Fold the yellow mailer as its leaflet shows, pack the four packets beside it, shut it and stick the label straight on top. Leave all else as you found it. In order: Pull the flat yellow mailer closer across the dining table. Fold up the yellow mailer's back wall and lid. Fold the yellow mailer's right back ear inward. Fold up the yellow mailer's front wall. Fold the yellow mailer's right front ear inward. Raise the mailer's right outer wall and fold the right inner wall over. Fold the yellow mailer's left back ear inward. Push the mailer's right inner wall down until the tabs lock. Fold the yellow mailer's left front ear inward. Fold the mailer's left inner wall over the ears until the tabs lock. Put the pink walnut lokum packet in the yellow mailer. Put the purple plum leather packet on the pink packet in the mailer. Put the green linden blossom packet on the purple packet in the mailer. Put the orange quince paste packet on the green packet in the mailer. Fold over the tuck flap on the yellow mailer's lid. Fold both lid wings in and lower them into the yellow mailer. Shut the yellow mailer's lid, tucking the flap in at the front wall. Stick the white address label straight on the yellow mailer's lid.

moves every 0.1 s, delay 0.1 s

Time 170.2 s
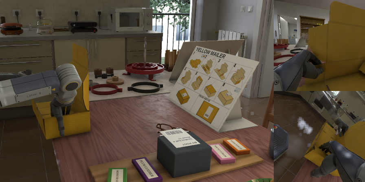C518 R428614485500600500455500589084t516502626i521600626m504600626r488597622l472596606e379577427 L426608554565559452424547455000t516459624i520445626m504449624r488451622l473450609e317585516

hold
Ri500498500m500499500r500499500
Rt500501500l500501500
Rm500499500r500499500
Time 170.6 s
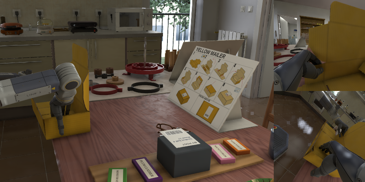C518 R428613485500600500455500589082t516502626i521599626m504599625r488596622l473596607e379577427 L426608554565559452424547455000t516459624i520445626m504449624r488451622l473450609e317586516

Ri500498500m500498500r500499500
Rt500501500r500499500l500499500
Ri500497501r500499500
Rr500499500
Rm500498500
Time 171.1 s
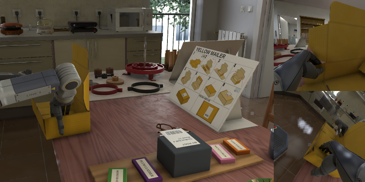C518 R428613485500600500455500589080t516504626i521599626m504598625r488595622l473595607e379577427 L426608554565559452424547455000t516459624i520445626m504449624r488451622l473450609e317586516

hold
Ri500498500
Ri500498500
hold
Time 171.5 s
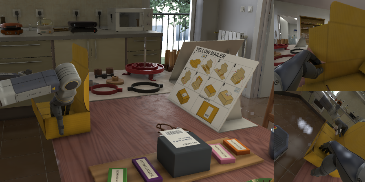C518 R428614485500600500455500589079t516504626i521598626m504598625r488595622l473595607e379577427 L426608554565559452424547455000t516459624i520445626m504449624r488451622l473450609e317586516

Rr499499500
Rt500501499
Rr500499500
Ri500497500l500500501
Rt499502500i500496500m500497500r500498500l500498501
Rt499501500l500496502
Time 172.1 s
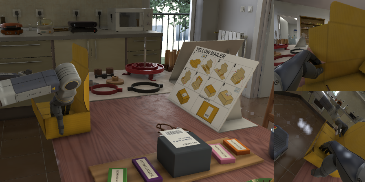C518 R428614485500600500455500589077t516505625i521597626m504597625r488594622l473595607e379577427 L426608554565559452424547455000t516459624i520445626m504449624r488451622l473450609e317586516

R500500499503500501500t500496500i500500501m500501500r500502500l500501500
R500500499507500503500t500487499i500505500m500506500r500508500l499507497
R501501498511500505500t500484498i501507499m500508500r500509500l500509496
R501502498513501506500i501506498m500506500r500508500l499508496
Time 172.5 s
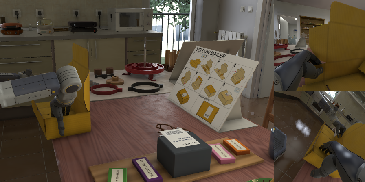C518 R428614485495599510455489589091t515495625i521601626m504601625r487599622l472599605e379578426 L426608554565559452424547455000t516459624i520445626m504449624r488451622l473450609e317585516

R501502498513501507500i501505498r500506500
R501502499511500506500
R501501499506500503500t500499500i500501500
Ri500499501
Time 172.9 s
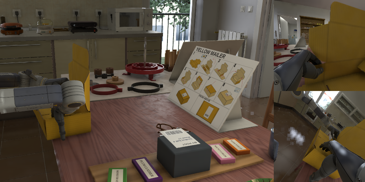C518 R428614485488596525457472586096t515489623i522606624m504605625r487605622l472603603e379578425 L426608554565559452424547455000t516459624i520445626m504449624r488451622l473450609e317585516

hold
R499500500500500500500t500510501i500490501r500494500l501496502
Rt500516501i500489501r500488500l501491504
R499501500i500497501
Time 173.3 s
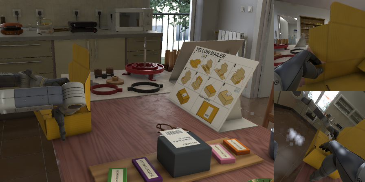C518 R428614485487596526458472586090t515497624i521599625m504605625r487600622l472600605e379578425 L426608554565559452424547455000t516459624i520445626m504449624r488451622l473450609e317586516

Rt500511500i500504500r500489500l500494503
Rt500513500r500501500l500492503
Rt500514500l500484502
Rt500510500r500504500l500487502
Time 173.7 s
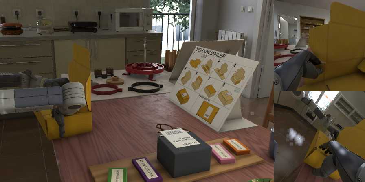C518 R428615485487596525458472586076t515513625i521603625m504605625r487596622l473587609e379578425 L426608554565559452424547455000t516459624i520445626m504449624r488451622l473450609e317585516

Rt500506499i500495501m500497500r500501500l499510497
Rt500504499i500494501m500496500r500499500
Ri500494501m500496500r500499500l500511497
Rt500503500m500497500l501502499
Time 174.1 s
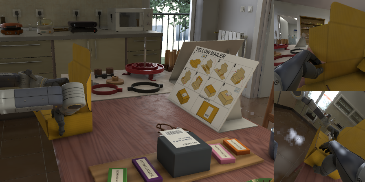C518 R428615485487596525458472586066t515520624i521599626m504601625r487597622l472597606e379578425 L426608554565559452424547455000t516459624i520445626m504449624r488451622l473450609e317586516

Ri500496500m500497500
Rt501503500l500502499
Ri500496500m500498500
R499500500t501504499m500498500l500503499
Ri500496501l500503499
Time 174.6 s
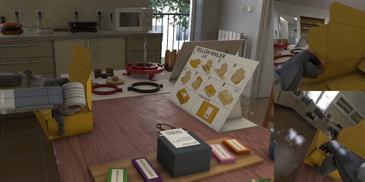C518 R428615485488596525458472586063t515520624i521598625m504599625r487597622l472598605e379578425 L426608554565559452424547455000t516459624i520445626m504449624r488451622l473450609e317586516

R499501500r500499500
Rt500504500m500498500l500499500
Rt500505499i500496500l500501499
R499501501t500506499i500496500m500498500r500499500l500502499
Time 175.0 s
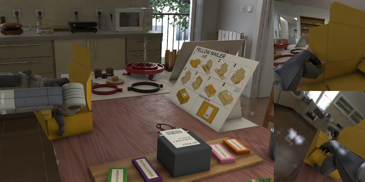C518 R428615485487596525458472586061t515521624i521597626m504598625r487596622l472599605e379578425 L426608554565559452424547455000t516459624i520445626m504449624r488451622l473450609e317585516

Rt501508499i500495500m500497500l500494503
Rt501509499i499494501r500498500l500498502
R499501501t501511499i499494501m500497500l500502499
Rt501512498i499493501m500497500r500498500l500501500
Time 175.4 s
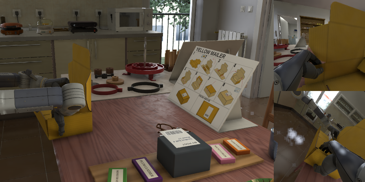C518 R428615485488596525458472586057t515523623i521594626m504595625r487595622l472597606e379578425 L426608554565559452424547455000t516459624i520445626m504449624r488451622l473450609e317585516

R498501501t500512498i500493500m500497500r500498500l500499501
Rt500512497i500492500m500497500r500498500l500499500
R499501501t500513497i500492500m500497500r500497500
R499501502t500515496i500492500m500496500l500498501
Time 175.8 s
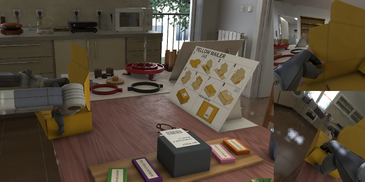C518 R428616485488596525458472586050t516526623i521591626m504592625r487593622l473596606e379578425 L426608554565559452424547455000t515459624i520445626m504449624r488451622l473450609e317585516

Rt500515496i500492500r500497500l499498501
R498500502t500516496i500491500m500496500r500497500l499498501
Rt499517496i500491500m500496500r500497500
Rt499517496i500490500m500496500r500497500
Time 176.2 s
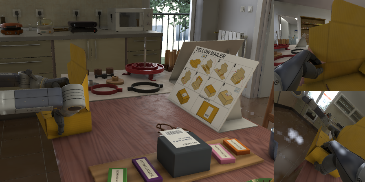C518 R428616485488596525458472586042t517530622i521587626m504588625r487589622l472594607e378578425 L426608555566559453425547455000t515459624i520445626m504449624r488451622l473450609e317585516

Rt499518495i500490500m500496500r500497500l500499500
R499499502t499519494i500489499m500496499r500496500
Rt499520493i500489499m500496499r500496500
Rt499521492i499489498m500495499r500496500l500494502
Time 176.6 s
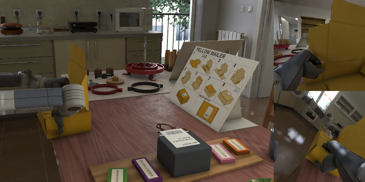C518 R428617485488596524458473586033t517534622i522581626m504583625r487585622l472593608e378578425 L426608555566559453425547454000t515459624i520445626m504449624r488451622l473450609e317585516

Rt499522491i499489498m500495499r500496500
Rt499521492m500496500r500496500
Rt498516494i500493499
Rt497512496i500496500m500500501r500497500
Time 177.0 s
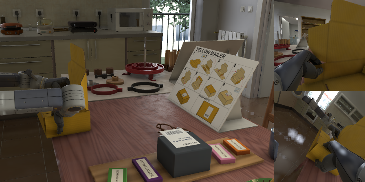C518 R428617485487596524458473586023t517539621i521576625m504578624r487580622l472587610e378578425 L425608556566559453425548454000t515459623i520445626m504449624r488451622l473450609e317585516

Rt496509498i500498500m500502501r500497500l500501500 Lt497478490m501509495
Rt497512496m500501500
Rt499522490i500492498m500498499
R500498501t499524489i500491498m500497499r500501500l500501500
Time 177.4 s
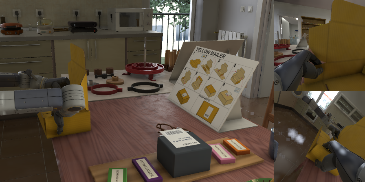C518 R428617485487596525458472586026t517537623i521577625m504579625r487577622l472588610e378578425 L425608556566559453425548454000t515459624i520445626m506449624r488451622l473450609e317585516

Rt499527488i500488498m500494499r500496499
R500498501t498524489
R501498501502500500500t498523490
R501498501r500497500
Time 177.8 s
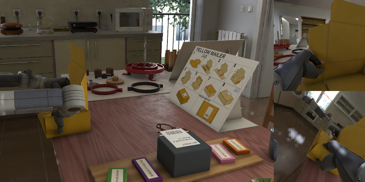C518 R428617485487596525458472586020t517541622i521575625m504575624r487575621l472588610e379578425 L425608556566559453425547454000t515459624i520445626m506449624r488451622l473450609e317585516

hold
R500498501500500500500
R500498501499500499500t498523489l501500500
R500498501497501498500
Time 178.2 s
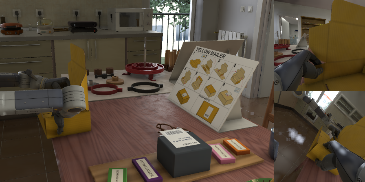C518 R429617484488596524457473586019t517541622i521575625m504575624r487575621l472588610e379578425 L426608555566559453425547454000t515459624i520445626m506449624r488451622l473450609e317585516

R499498502494501497500 Li499524488
R499498502492500496500t498522489i500489497l500501500
R499499502491500495500
R498499502491500495500t498524489i500488498m500496500r501496500 Li498523489
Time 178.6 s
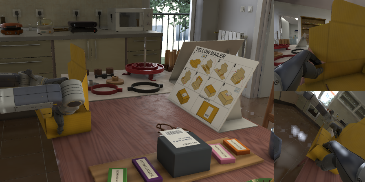C518 R429617484493599514457484589019t516540623i522574625m504575624r487575621l473588609e378578425 L426608555566559453425547454000t516459624i521445626m506449624r488451622l473450609e317585516

R498500502491500496500
R498500501492499496500t498525488
R499501501494499497500t498527487i499488498m501496500
R499502500495500498500t498528487
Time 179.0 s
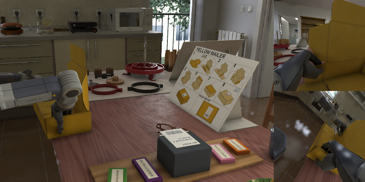C518 R429616484499600503456497590020t516539623i522574625m504574624r488573621l473588609e378578426 L425608555566559453425547454000t516459624i521445626m506449624r488451622l473450609e317585516

hold
R499502500
hold
hold
R499503501496500498500
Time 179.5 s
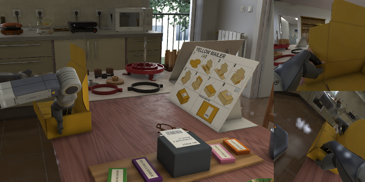C518 R429616484500600501456499590019t515539624i521573625m504574624r488573621l473588609e378578426 L425608555566559453425547454000t516459624i521445626m506449624r488451622l473450609e317585516

R498503501492500496500
R498505502489499495500t498529485 Lt497478490m499509494
R498506502488499495500
R499507501491500497500
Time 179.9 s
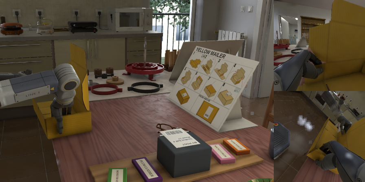C518 R429616484505599491456510589020t515538624i521573624m504573623r488572621l473588609e379577427 L425608555566559453425547454000t516459624i521445626m505449624r488451622l473450609e317585516

R499508499 L500501497
R501508496498499500500 L500501498
R502508494501499501500 L499501499
R503508493502500502500
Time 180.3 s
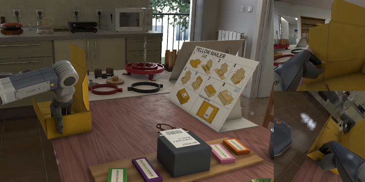C518 R429616484506599490456512589020t515538624i521573624m505573623r488572621l473588609e379577427 L425608555565559452424547455000t516459624i521445626m505449624r488451622l473450609e317585516

R503508492503501503500 L498501500
R503509491505500504500 L498501501
R503509491507500505500 L498501503
R503509492508500505500t504527486i500484497m500494499 L498501503
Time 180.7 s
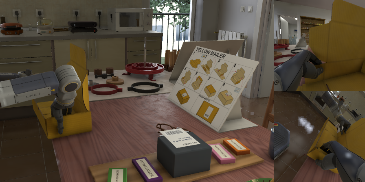C518 R429616483501600501455500589019t515542623i521576625m505576624r488575621l473588609e379578425 L425608555565559452424547455000t516459624i521445626m505449624r488451622l473450609e317585516

R502509492508501505500 L497501504
R502509493507501505500t503524487i499481496m500491498r500494499
R501508494504500504500t502523488m500490498
R501507495501500502500t502521489 L498501504
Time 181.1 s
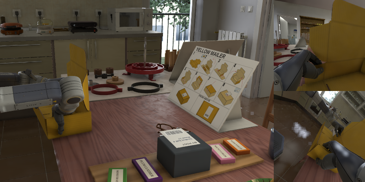C518 R430617482493599516456483588018t516545622i521578625m504578625r488578622l473588609e379577424 L425608555565559451424547455000t517459624i521445626m505449624r488451622l473450609e318585516

R501507495499501500500
hold
hold
R498504501t501511496i500490499m500494499r500496499 L499501502
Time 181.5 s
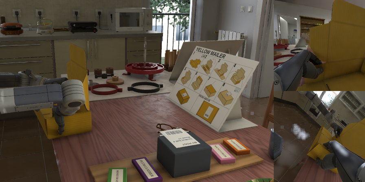C518 R430617482493598517455482588018t516545622i521578625m504578625r487578622l473589609e379578424 L425608555565559451424547456000t517459624i521445626m505449624r488451622l473450609e318585516

R496503506497501500500t500499500i500499500m500499500r500499500 L499501501
R494501510496500499500t500499500i500502500m500502500r500502500l500502499 L500501499
R493500513496500499500t500499499i500504500m500504500r500504500l500503499 L501501497
R494501511497500499500t500502499r500503500l500501500
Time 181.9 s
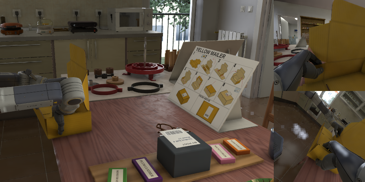C518 R429617484494599513456486588025t516538624i521578625m504579625r487578622l473588609e379578425 L425608555565559453425547455000t516459624i521445626m505449624r488451622l473450609e317585516

R495503508497500498500r500501500l500499500
R496505505497500498500t499511497r500497500l500496501
R496505504497499499500t498499500m500497501r500496500l499498500
Rm500496501r500495500l499497500
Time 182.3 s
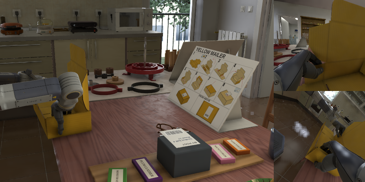C518 R428617486496600508456491589034t517532625i521581625m504581625r487579622l473587610e379577426 L425608555566559453425547454000t516459624i521445626m505449623r488451622l473450609e317585516

R497505502t498497500m500496501r500501500l500497499
R499505500501500501500m500501500r500499500l500495500
R500505498502500501500t500513496i500493500m500499499r500498500l500493500
R501502496502500501500t502526491i500487499m500496499l500494500
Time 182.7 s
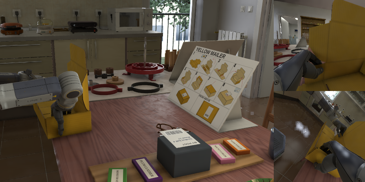C518 R428617487496600508455491589037t516527625i521581625m504578625r487577622l473582609e379577426 L425608555566559452425547454000t516459624i521445626m505449623r488451622l473450609e317585516

R500501495502500501500t503532487i500483498m500492499r500496499
R500500497502500501500t503527488m500493498r500495499
R501499499502500501500t502523490i499485497m500493498l500497500
R501498499502500500500m500492498
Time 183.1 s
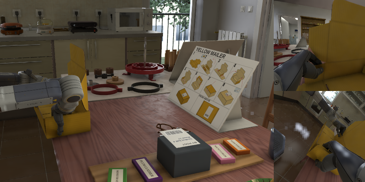C518 R428618485494599511455488589021t517539622i521574625m504574624r487574621l473577609e379578425 L425608555566559453425547454000t516459624i521445626m505449623r488451622l473450609e317585516

R501498499t501521491r500497500
R500499499501500500500t501522490i500485496r500497500l500498500 Lt498478490m500508495
Rt502523490i500485496r500496500
Rm500493498
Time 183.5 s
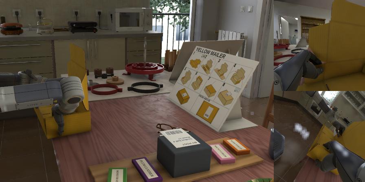C518 R429618484494599512455486588019t517539622i521572625m504573624r487572621l472573609e379578425 L425608555565559452425547454000t516459624i521445626m505449623r488451622l473450609e317585516

hold
Rt501522490r501496499
hold
hold
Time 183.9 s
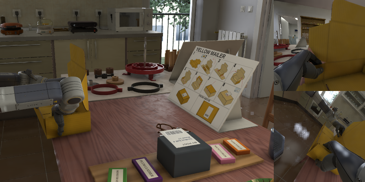C518 R429618484494599512455487588017t517540622i521572625m504572624r487571621l472573609e379578425 L425608555565559452425547455000t516459624i521445626m504449623r488451622l473450609e317585516

hold
hold
hold
hold
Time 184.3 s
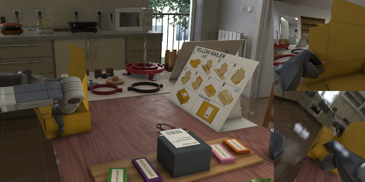C518 R429618484494599512455487588017t517540622i521571625m504571624r488571621l472573609e379578425 L425608555565559452425547455000t516459624i521445626m504449623r488451622l473450609e317585516

R500498500
R500498498 L499501498
R500498496499500499500 L499501500
R500498495t501520491i499485496m501493498r500496499l500499500 L498501502
R501498493498501500500 L498501503
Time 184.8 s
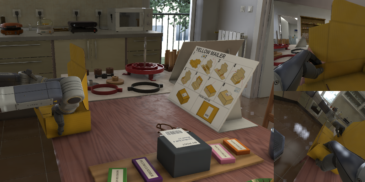C518 R429618484495599511455488588015t516542622i521571625m504572624r488571621l472573609e379578425 L425608555565559452424547455000t516459624i521445626m504449624r488451622l473450609e317585516

R501498492498501500500 L497501505
R501499492t502517493i500484496m500492498r500495499l500499500
R500501493498500500500t502515494m500491498l500498500 L498500506
R500501493i500483496
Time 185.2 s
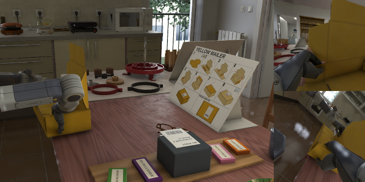C518 R430617482495599510455489589012t516545621i521571625m504572624r487572621l472572609e379578425 L425608555565559451424547456000t517459624i522445626m504449624r488451622l473450609e318585517

Rr501494498
R500501494l501498500
Rt502513494m501491497
hold
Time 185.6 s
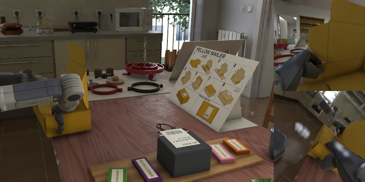C518 R430617482495599510455489588011t516545621i521571625m504571624r487571621l472571609e379578425 L425608555564559451424547456000t517460624i522446626m504449624r488451622l473450609e318585517

Rl500498500
hold
hold
R501501495497500503500 Lt496477489m500507496
R502501496494500506500t502512494
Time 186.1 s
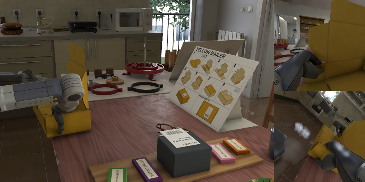C518 R430617482495599509455490588011t516545621i521570625m504571624r487571621l472571609e380577425 L425608555564559451424547456000t517460624i522446626m504449624r488451622l473450609e318585517

R502501497491500510500t502514494i499482495m500490497l500498500
R501502498488499512500t503514494r500496499 L498501506
R501502498488499513500t503515494m500491498 L498501505
R501502497489500514500t503517493r500498500l499498500
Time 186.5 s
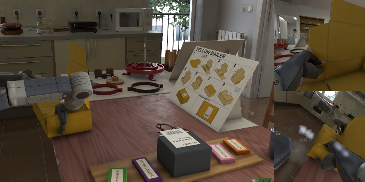C518 R430617483481598496454495589011t516543622i520569625m504569623r487569619l473570609e389570430 L425608555565559451424547456000t517460624i522446626m504449624r488451622l473450609e318585517

R500503497491500513500 L498501505
R498503496492500512500t504519492m501492498 L498501505
R496504495493500511500t504519491m501492498l499498500
R495507495493500510500t504520491
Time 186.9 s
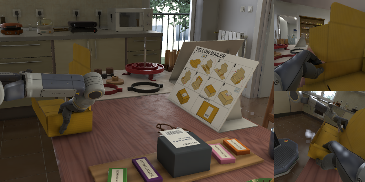C518 R431616483467594488455495589011t515543623i520568625m504568623r487569620l472569609e396563434 L425608555565559451424547456000t517459624i521445626m504450623r488451622l473450609e318585517

hold
R494509494t504526486i501486496m500493499r500500501l501498500
hold
hold
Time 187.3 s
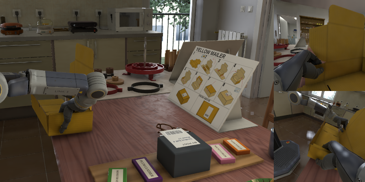C518 R431615483466593487454496589010t515543623i520568625m504568623r487569620l472568609e397562434 L425608555565559451424547456000t517459624i521445626m504450623r488451622l473450609e318585517

R494508495495502504500t503523488i500488496r500498500 Lt495477490i498524488
R494508496496502499500t503517492i500490497m501495499l499498500
R494508498498502494500t502513494i500493498m501496500r500499500
R494506499499502491500t502511496i500494499 L498501505
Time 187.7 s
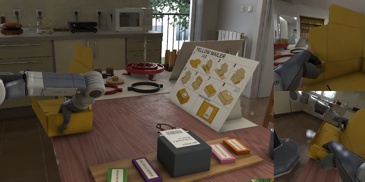C518 R431616483472595487455499589011t515542623i521568625m504568624r487569620l472568610e392567432 L425608555565559451424547456000t517460624i521445626m504450623r488451622l473450609e318585517

R495503500499502489500t501509497i500495499m500497501
R496502501499501487500t501508497i500496499r500500501l500499500
R496503501498500486500t501507497i500497499m500498500
R495503500497499486500i500498499
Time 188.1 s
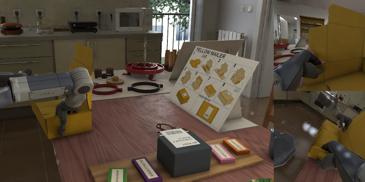C518 R430618484491599488457507590012t515541623i521568625m504568624r487570621l472568610e384574429 L425608556565559452424547455000t516460624i520445626m504450623r488451622l473450609e318585517

R496504499496499488500r500499500
R497504499497499491500t502507498 Lt495477489
R498504499498500495500t502506498i500498500
Ri500499500m500499501r500499500
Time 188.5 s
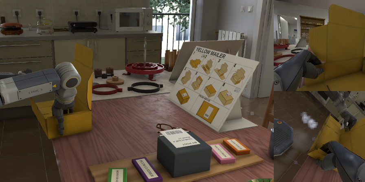C518 R430618484507599485457516589013t515540623i521568624m504568624r487570622l472567610e380577427 L425608556565559452424547455000t516460624i520445626m504450623r488451622l473450609e318585517

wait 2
Rt502514495i500495500m500497500r500498499
Rt504524489i499490498m500494499r500496499l500499499
R499504497501500502500t505528486i499487497m500493498
R500503496505500503500m500493498
